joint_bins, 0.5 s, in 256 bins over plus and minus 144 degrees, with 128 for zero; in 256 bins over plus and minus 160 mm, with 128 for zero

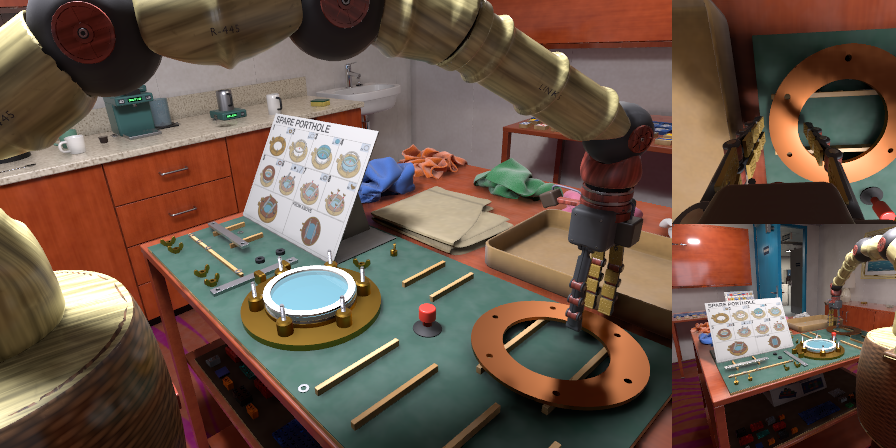R joints 24 60 17 45 0 59 66, 763 -326 50, 0 0 -100, -100 0 0, 63. Torso joints 258. Base. Camera 109 -586 487, 53 75 -40, 79 -61 -8

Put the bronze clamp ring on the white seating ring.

128 129 128 128 128 127 128 31 128 128 128 128
